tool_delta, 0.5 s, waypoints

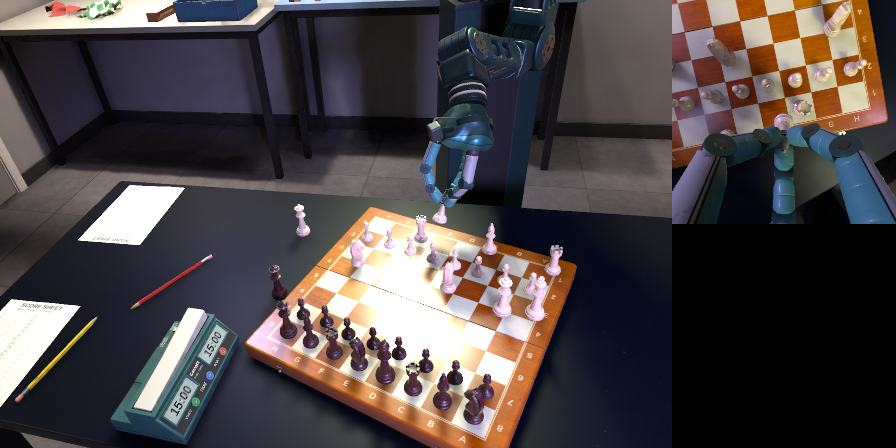R 141 517 736, -26 94 -23, -29 15 94, 6, tips 0 -12 152, 10 6 152, -8 5 152. Camera 631, -6 60 79, 100 10 0

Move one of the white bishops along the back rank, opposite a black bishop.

R567539512486471501494t500503499i496498498m503499499
